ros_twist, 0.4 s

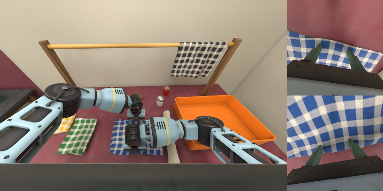R 288 46 816, -1 0 -100, 2 -100 0, 76. L 468 46 816, -1 -1 -100, 0 -100 1, 76. Base. Head 0 45. Camera 116 0 1430, 71 0 -70, 0 -100 0

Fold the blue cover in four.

right_twist: {linear: {x: -0.001, y: 0.001, z: -0.008}, angular: {x: 0.00, y: 0.00, z: 0.00}}
right_gripper: {position: 0.076}
left_twist: {linear: {x: 0.000, y: -0.001, z: -0.007}, angular: {x: 0.00, y: 0.00, z: 0.00}}
left_gripper: {position: 0.076}
cmd_vel: {linear: {x: 0.000, y: 0.000}, angular: {z: 0.000}}
head: {pan: 0.00, tilt: 0.00}
